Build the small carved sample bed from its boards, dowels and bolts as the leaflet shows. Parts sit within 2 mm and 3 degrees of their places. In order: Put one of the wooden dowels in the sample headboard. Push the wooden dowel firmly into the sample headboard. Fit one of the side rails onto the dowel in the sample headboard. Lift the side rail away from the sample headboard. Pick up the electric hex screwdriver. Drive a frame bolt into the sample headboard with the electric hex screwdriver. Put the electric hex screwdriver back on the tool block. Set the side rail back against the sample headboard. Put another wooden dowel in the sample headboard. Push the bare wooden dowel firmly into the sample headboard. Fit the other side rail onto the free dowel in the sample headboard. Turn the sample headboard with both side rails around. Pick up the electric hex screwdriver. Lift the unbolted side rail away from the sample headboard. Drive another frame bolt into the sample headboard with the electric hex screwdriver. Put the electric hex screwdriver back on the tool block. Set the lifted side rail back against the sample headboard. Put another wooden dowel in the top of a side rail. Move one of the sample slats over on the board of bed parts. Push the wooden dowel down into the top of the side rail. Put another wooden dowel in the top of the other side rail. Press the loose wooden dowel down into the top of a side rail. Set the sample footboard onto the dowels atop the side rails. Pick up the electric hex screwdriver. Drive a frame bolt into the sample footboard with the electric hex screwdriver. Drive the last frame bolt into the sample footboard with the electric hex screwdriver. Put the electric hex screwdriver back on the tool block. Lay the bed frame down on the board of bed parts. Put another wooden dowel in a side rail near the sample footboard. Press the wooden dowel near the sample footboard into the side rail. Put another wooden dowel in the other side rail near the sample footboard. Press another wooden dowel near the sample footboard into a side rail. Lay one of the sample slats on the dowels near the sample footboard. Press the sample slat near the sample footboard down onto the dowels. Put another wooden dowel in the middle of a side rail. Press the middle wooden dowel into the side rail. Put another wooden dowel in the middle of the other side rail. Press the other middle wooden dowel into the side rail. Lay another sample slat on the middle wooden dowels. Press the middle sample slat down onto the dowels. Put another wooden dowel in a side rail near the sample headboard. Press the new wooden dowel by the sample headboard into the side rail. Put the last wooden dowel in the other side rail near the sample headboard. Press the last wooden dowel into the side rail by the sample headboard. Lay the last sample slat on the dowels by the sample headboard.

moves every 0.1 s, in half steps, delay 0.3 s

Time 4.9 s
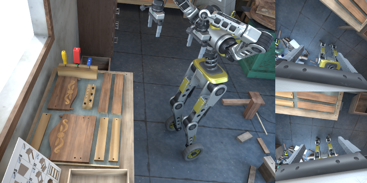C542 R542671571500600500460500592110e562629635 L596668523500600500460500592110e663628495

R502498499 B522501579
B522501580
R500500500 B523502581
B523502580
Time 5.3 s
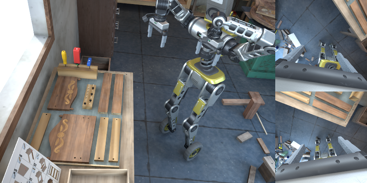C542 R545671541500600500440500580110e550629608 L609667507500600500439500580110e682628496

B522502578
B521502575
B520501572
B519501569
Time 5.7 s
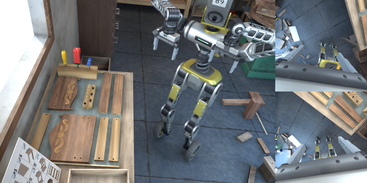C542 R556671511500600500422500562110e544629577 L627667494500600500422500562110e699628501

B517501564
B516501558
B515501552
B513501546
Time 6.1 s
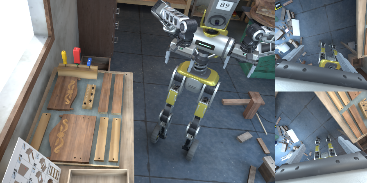C542 R573671486500600500409500541110e545629551 L646667486500600500409500541110e713628510

B511500540
L498500501 B509500532
R497500503 B507500524
B504500516
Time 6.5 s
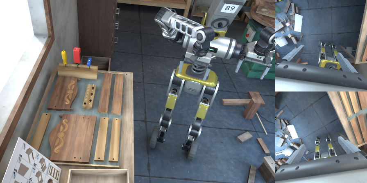C542 R587671472500600500404500527110e549629533 L659667484500600500404500527110e722628517

B502500508
L498500501 B504500502
B512500499
B523500499
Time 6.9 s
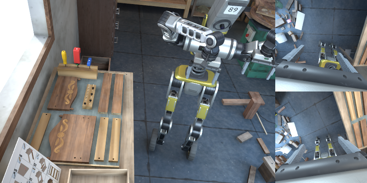C542 R592671468500600500403500522110e551629526 L663668483500600500402500522110e724627520

R498502494 B535500500
B545500501
B552500500
L500500497 B558500500
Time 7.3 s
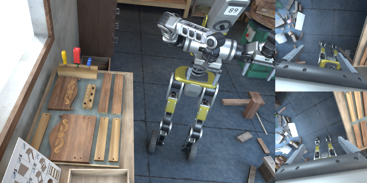C542 R590670462500600500403500522110e549629518 L662667477500600500402500522110e722627510

B562500500
B564500500
B563500500
B560500500
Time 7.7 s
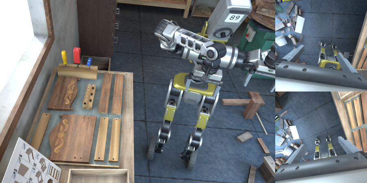C542 R584670435500600500403500522110e543629493 L656667450500600500402500522110e716627486

B556500500
B549500500
B540500500
B530500500
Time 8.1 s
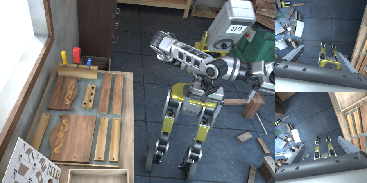C542 R578671411500600500403500522110e537629466 L650667426500600500402500522110e710627459

B519500500
B508500500
B503500495
B504500484
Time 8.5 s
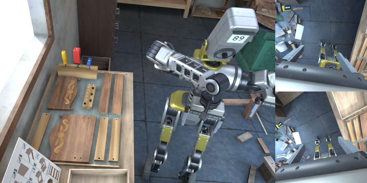C542 R574671394500600500403500522110e534629452 L646668409500600500402500522110e707627445

B509500472
L496502495 B514500461
R496502498 B518499451
L497500500 B520499442
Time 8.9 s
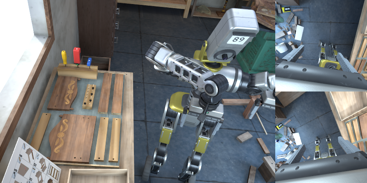C542 R569670394500600500404500527110e531629454 L641667406500600500404500527110e704627439

B522499435
B524498430
L499500498 B525498426
R497500500 B526498425
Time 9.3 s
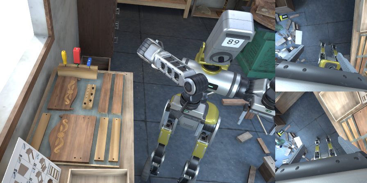C542 R548670395500600500410500543110e521629461 L621667394500600500410500543110e688627416

B525498426
B524498428
R501500502 B523499433
B521499439
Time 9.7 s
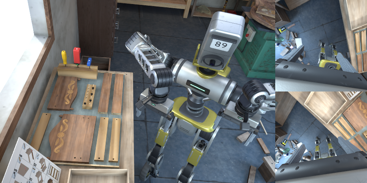C542 R523670401500600500420500561110e509629472 L595667385500600500420500560110e661627390

B518499447
B514499457
B511500467
L504500499 B507500479
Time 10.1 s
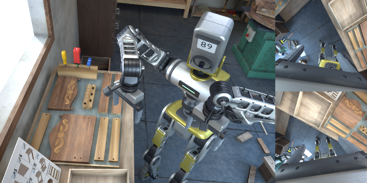C542 R501671411500600500434500575110e502629484 L568668381500600500434500575110e636627374

R503500497 B503500491
hold
hold
hold
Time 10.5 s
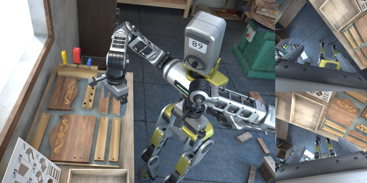C542 R492671417500600500441500581110e500629488 L556668381500600500441500581110e626627369

R499500498 L500500500
hold
hold
hold
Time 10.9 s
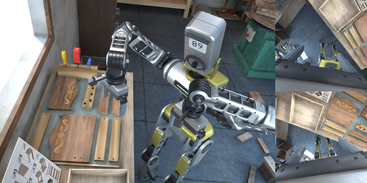C542 R493671417500600500441500581110e500629488 L556667382500600500441500581110e626627369

B500500492
B500500476
L498500501 B500500459
R497500503 L497500503 B500500447
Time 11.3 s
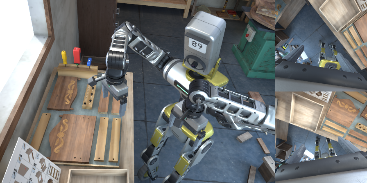C542 R492670419500600500443500582110e500629488 L555667382500600500442500582110e625627369

R498500504 B500500443
B500500448
L500500500 B500500461
B500500478
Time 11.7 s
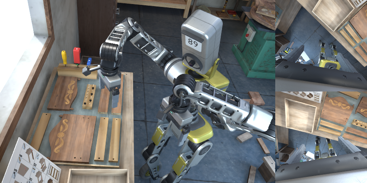C542 R485671434500600500455500589110e503629503 L542667389500600500454500589110e609627365

R502500496 B501500492
L503500497 B503500496
B504500495
hold
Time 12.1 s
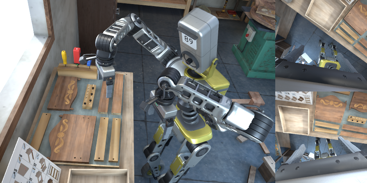C542 R482670443500600500462500593110e506629510 L535667393500600500462500592110e599627365

hold
B501500498
B503500496
B504500494
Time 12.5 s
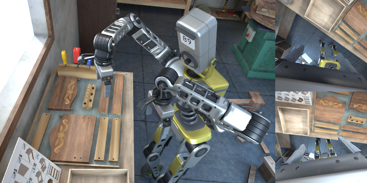C542 R480671444500600500463500593110e505629510 L533668393500600500463500593110e598627364

B504500493
B505500492
B506500491
B506500489
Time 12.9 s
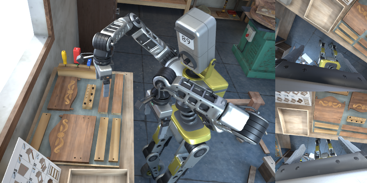C542 R478671445500600500465500594110e504629511 L530667394500600500464500593110e594627363

B507500488
B508500487
B509500487
B509500486
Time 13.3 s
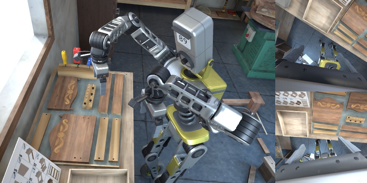C542 R474670448500600500468500595110e503629513 L525667395500600500468500595110e588627362

B509500485
B510500484
B510499484
B510499483
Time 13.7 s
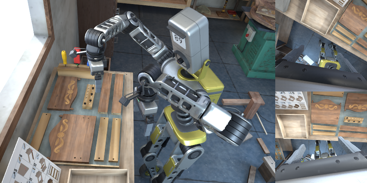C542 R470670452500600500472500596110e501629515 L517667396500600500472500596110e579627361

B510500483
B511500483
B511500483
B510500483
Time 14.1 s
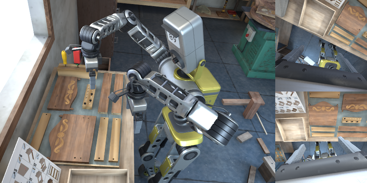C542 R465670456500600500477500597110e499629518 L510667399500600500476500597110e569627360

B510500484
B510500484
B510500485
B509500485
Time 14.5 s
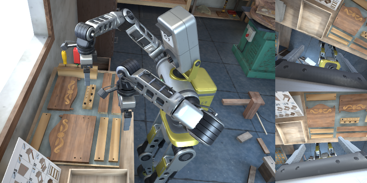C542 R460670461500600500482500598110e497629522 L502667401500600500482500598110e559627360

B508500486
B508500487
B508500488
B507500489
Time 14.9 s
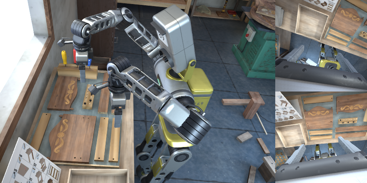C542 R455671466500600500486500599110e495629525 L494667404500600500486500599110e550627360

B506500490
B505500492
B504500493
B504500494
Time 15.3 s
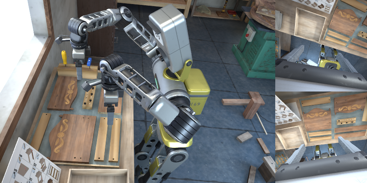C542 R452671470500600500490500599110e494629527 L489667407500600500490500599110e543627361

B503500496
B502500497
hold
hold
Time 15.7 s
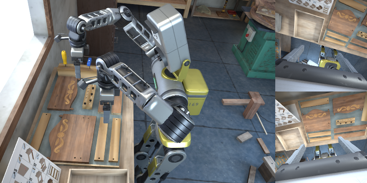C542 R450671472500600500492500600110e493629528 L486667408500600500492500600110e539627361

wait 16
B500500495
B500500483
B500500475
R500500503 B500500478
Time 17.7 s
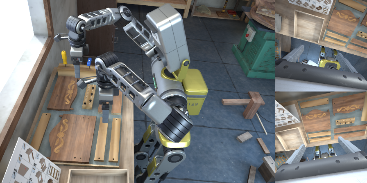C542 R450670472500600500492500600110e494629528 L486667408500600500492500600110e538627361

R500500500 B501500490
B506500498
B510500501
B508500501
